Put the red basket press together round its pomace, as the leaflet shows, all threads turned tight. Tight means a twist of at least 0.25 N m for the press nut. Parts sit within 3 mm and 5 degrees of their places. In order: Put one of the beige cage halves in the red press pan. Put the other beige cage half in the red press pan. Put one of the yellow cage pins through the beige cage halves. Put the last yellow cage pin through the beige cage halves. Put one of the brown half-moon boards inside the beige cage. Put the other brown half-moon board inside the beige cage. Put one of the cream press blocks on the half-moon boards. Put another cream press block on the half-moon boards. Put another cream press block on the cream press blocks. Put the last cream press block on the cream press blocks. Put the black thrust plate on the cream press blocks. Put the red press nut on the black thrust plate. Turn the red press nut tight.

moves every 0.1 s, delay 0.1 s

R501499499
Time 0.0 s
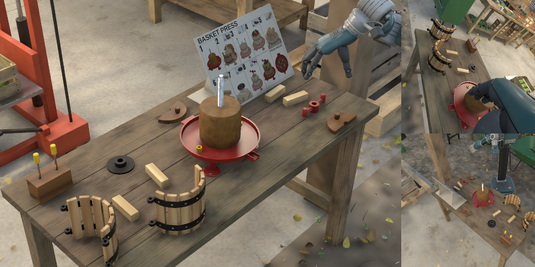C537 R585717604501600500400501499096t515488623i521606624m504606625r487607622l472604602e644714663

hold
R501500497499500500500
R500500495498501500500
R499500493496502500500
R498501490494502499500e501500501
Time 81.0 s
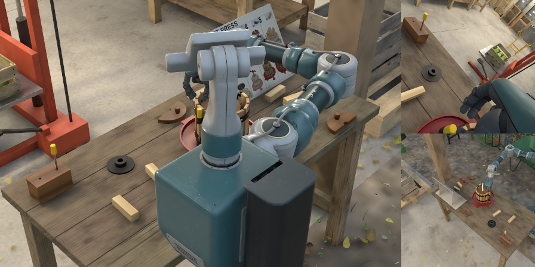C537 R497749630499600500410500545021t515529624i524564625m506565626r490540566l479539559e582697568

hold
hold
R499500498
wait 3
R490500495500501500500
R477501492500503500500t500499500i500501500m500501500
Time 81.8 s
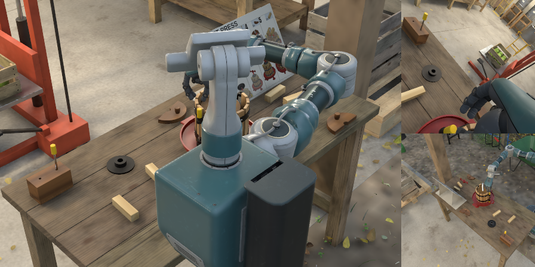C537 R497750630499600500411500545021t515529624i524564625m506565626r490540566l479539560e581697568

R463502488500505500500e480493511
R454503486500507500500t500499500i500501500e473491515
R449502485501508500500e468492516
R448504483501508500500t500499500i500501500m500501500e463492516
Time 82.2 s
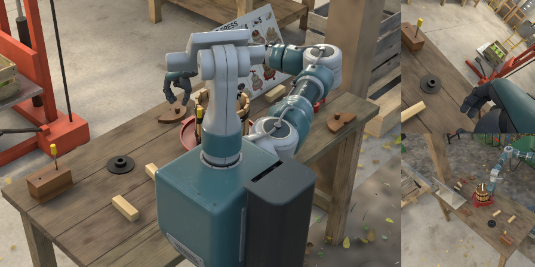C537 R479751626500600499415500552023t515528624i524565625m506566626r490540566l479539560e573694573

R447503483500508500500e460494515
R447503484500508500500t500499500i500501500m500501500e455495514
R447504484500508500500
R447503484501508500500t500499500i500501500m500501500
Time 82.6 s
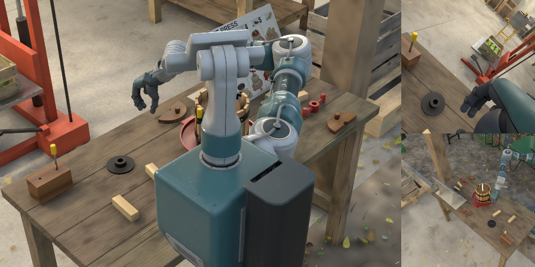C537 R456753619500600499421501562024t515527624i524566625m506567626r490540566l479539560e556691579

R448504484501508500500
R447504484501508501500i500501500m500501500e449498502
R447503484500508501500
R447502484500508500500t501499500i500501500m500501500
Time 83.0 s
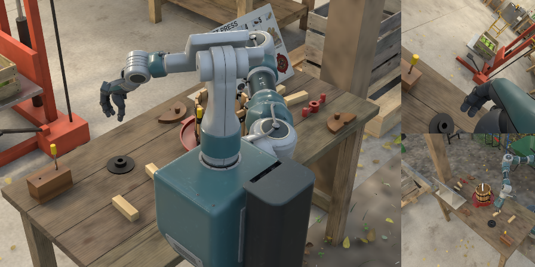C537 R432755613500600500429500571026t514527624i524567625m506568626r490540566l479539560e533690582

R448503484501508500500
R447504484501508500500t500498500i500501500m500501500e443503486
R447504484501508500500t500499500
R448504484501508500500t500499500i500501500m500501500
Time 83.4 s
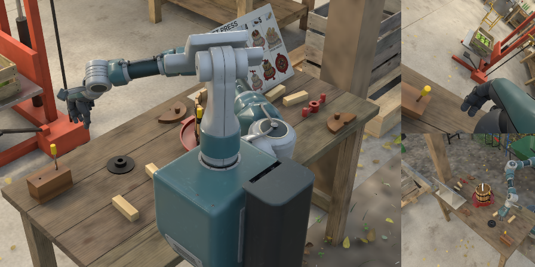C537 R409757607500600499439501579028t515525624i524568625m507569626r490540566l479539560e509691579

R452510485501507501500
R459516487500506501500
R475520492500504500500
R491520496
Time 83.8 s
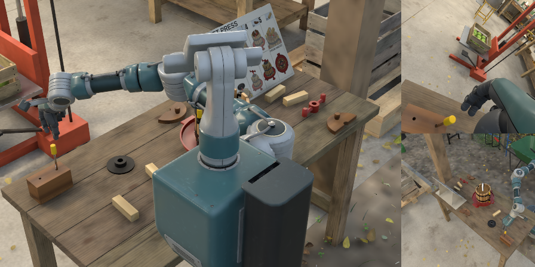C537 R389762602500600499447501585030t515525624i524569625m507569626r490540566l479539560e485697568

R499512499
R501503499501500501500
R501499499
Re497497498
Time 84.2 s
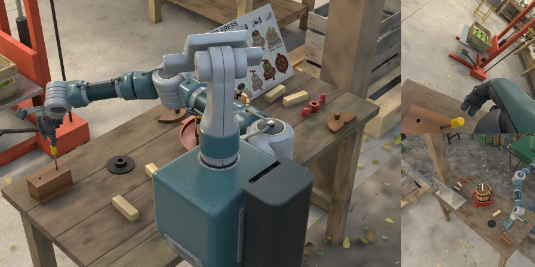C537 R388767602500600500448500585030t515525624i524569625m507569626r490540566l479539560e482701566

hold
hold
hold
hold
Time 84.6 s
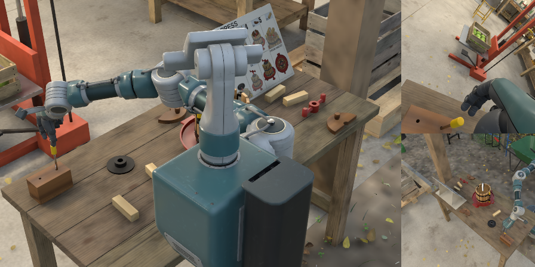C537 R388767602500600500448500585030t515525624i524569625m507569626r490540566l479539560e482699565

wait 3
R501503504
R500508508
R499512507
R499514503
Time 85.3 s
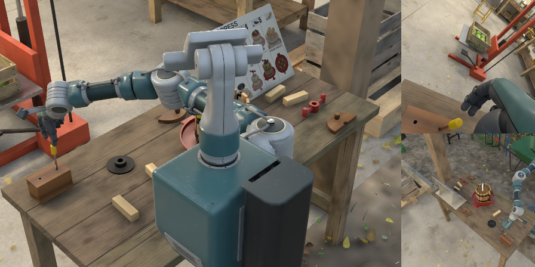C537 R388768604500600500448500585030t515525624i524569625m507569626r490540566l479539560e481701565

R500515500
R501514499
R501509498
hold
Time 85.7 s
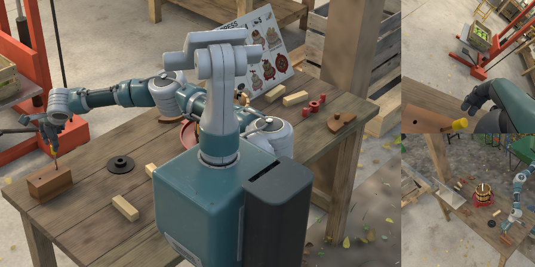C537 R388775606500600500448500585030t515525624i524569625m507569626r490540566l479539560e480706563

hold
Rt500503500i500498500m500496500
Rt500506500i500496500m500494500
Ri500496500m500494500
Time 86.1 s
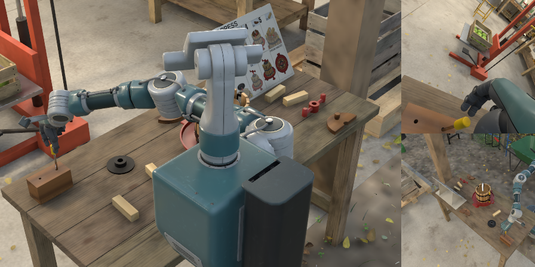C537 R388776605500600500448500585027t515526624i524568625m507567626r490540566l479539560e479706563

Rt500505500i500496500m500494500
Rt500504500i500496500m500494500
Rt500504500i500496500m500494499
Rt500505500i500496500m500494499
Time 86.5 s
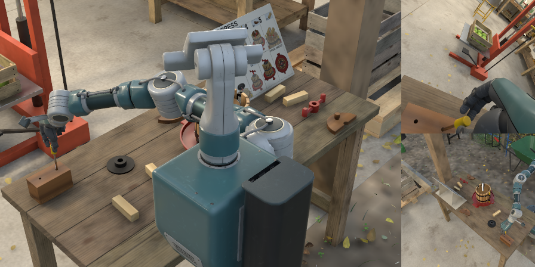C537 R388776605500600500448500585014t515532625i524563625m507560626r490540566l479539560e479706563

Rt500500499i500495500m500499499
Rt500499499i500495500
Ri500495500
Ri500495500
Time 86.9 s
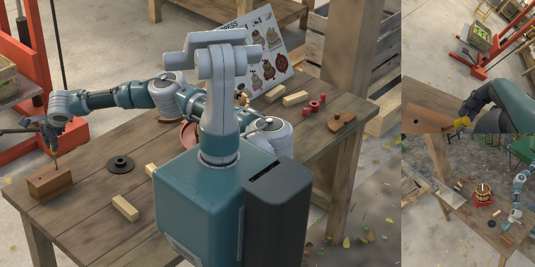C537 R388776605500600500448500585011t515532624i524557625m507558625r490540566l479539560e479706563

Rt500501500i499499500
Rt500506499i499499499m500498499r500500499l500500499
Rr500500497l500500497
hold
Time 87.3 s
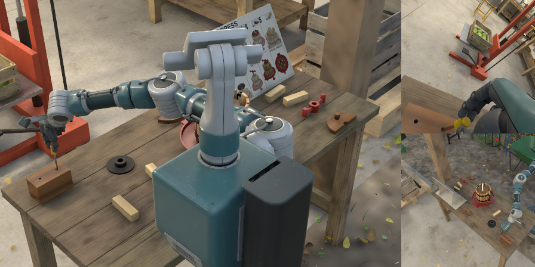C537 R388776605500600500448500585011t515531624i524556626m507558625r490540566l479539559e479706563

Ri499497499m499498499r500500497l500500497
Rt501505499m499497499r500500497l500500498
Rl500501498
Rr500501498l500501498
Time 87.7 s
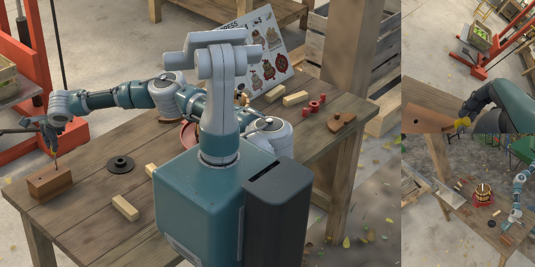C537 R388776605500600500448500585009t515533624i523556625m506558625r490540562l479540556e479706563

R501498499t500505499r500501498
R501493499
R500485498
R500477498
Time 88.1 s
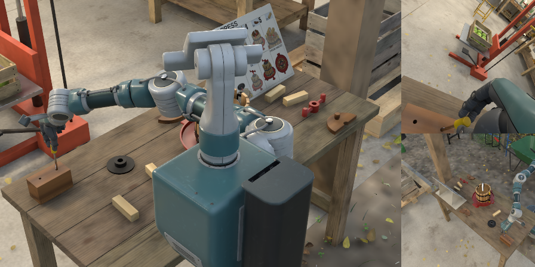C537 R388774606500600500448500585009t515533624i523556625m506558625r490541559l478541554e480706563

R501471499
R501466499
R502463499
R510468502e509481507
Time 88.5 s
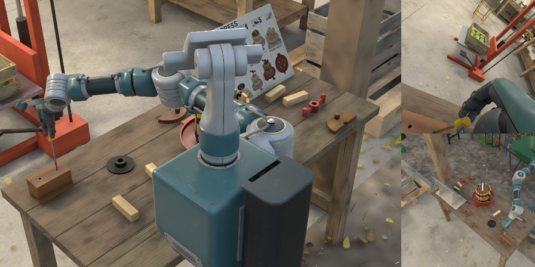C537 R388763606500600500448500585009t515533624i523556625m506558625r490541559l478541554e482700565

R519476508e517484512
R529481513e526488517
R536483516500501500500e532488519
R543485519e538488519
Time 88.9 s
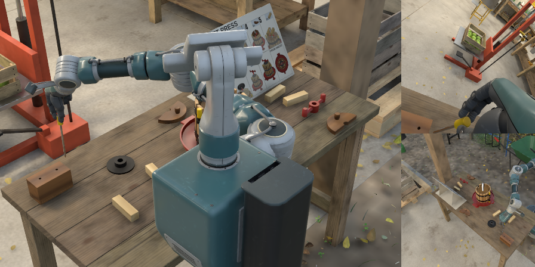C537 R398751610500600500448500585009t515533624i523556625m506558625r490541559l478541554e490692571

R546483520500501500500
R547482521
R546481521500501499500
R547482521
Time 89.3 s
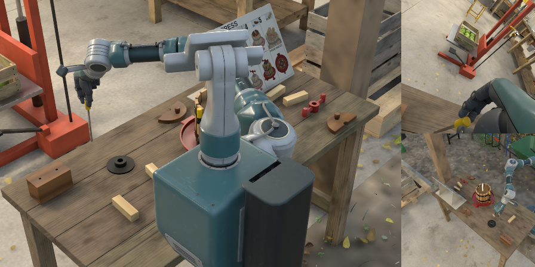C537 R418744620500600500449500586009t515533624i523556625m506558625r490541559l478541554e510687579

R547482521500501500500t499505498i500497499r500501499e542492506
R547482522
R547482521500501500500
R547482521
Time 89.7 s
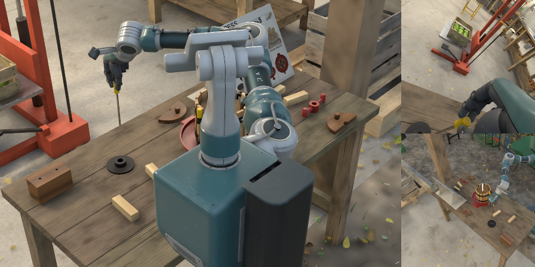C537 R436737628500600500450499587009t515533624i524556625m506558625r490542559l478541554e528683581

R547482522499501499500
R547482522499502499500e531498497
R547483521e532498495
R547483521501501500500e530500495
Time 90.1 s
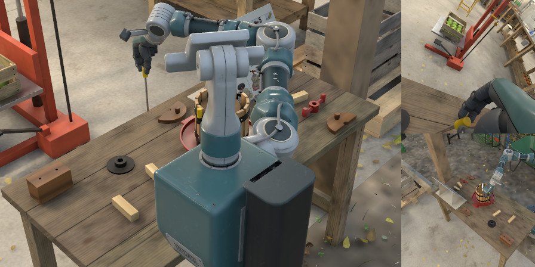C537 R460729639500600500452500588009t514533624i524556625m506558625r490542558l478541554e545683581

R547483521
R548483521500501500500
R548485521
R548485521500501499500
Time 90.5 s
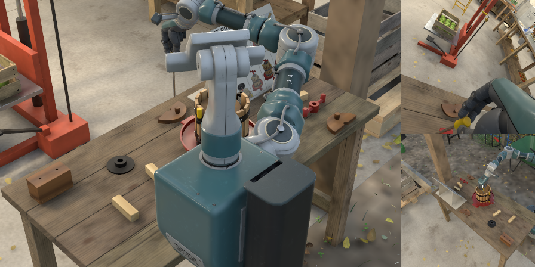C537 R481722649500600500453500588009t514533624i524556625m506558625r490542558l478541554e558684578

R548485521500502499500
R548485521e513500495
R548486521500501500500e511498495
R549488521
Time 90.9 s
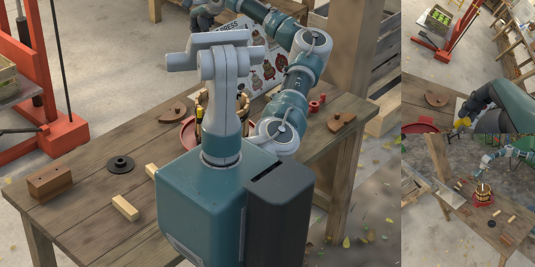C537 R503716659500600500455500589009t514533624i524556625m506558625r490542558l478541554e565685575

R550491519501501500500l500500499
R551498517t501506499m500497499
R550504515500501499500
R544510513
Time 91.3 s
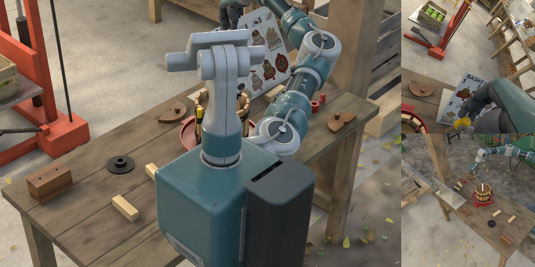C537 R525714667500600500456500590009t515533624i524556625m506558625r490542558l478541553e570686573

R535514509500501500500t500505499
R520516504t500506498
R508516500t500505499
R501509498
